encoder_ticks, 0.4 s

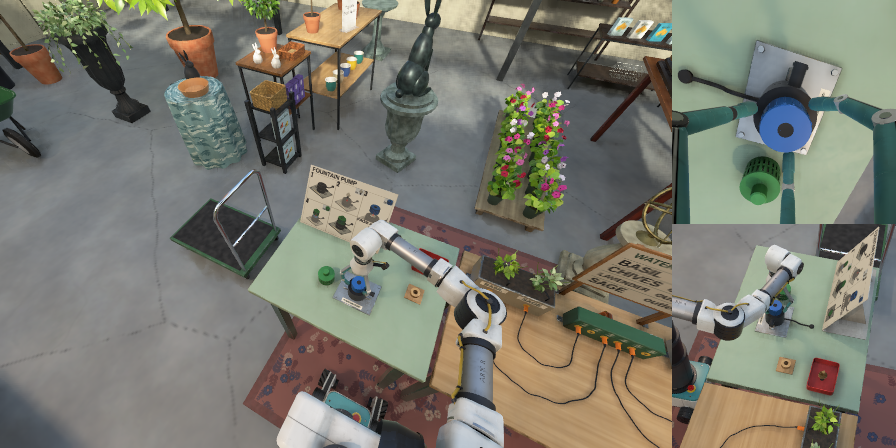R joints 80 5 -91 75 -99 86 85, 478 138 92, 0 0 -100, -97 25 0, 71, tips 0 -41 199, 39 17 199, -33 26 199. Torso joints 452. Base. Camera 28 28 1107, 54 25 -80, 43 -90 0
2958,2108,1014,2905,922,3028,3012,71,0,-41,199,39,17,199,-33,26,199,452,0,0,2048

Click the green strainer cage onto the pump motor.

2959,2108,1014,2904,922,3028,3012,90,0,-51,200,45,26,199,-44,26,199,452,0,0,2048
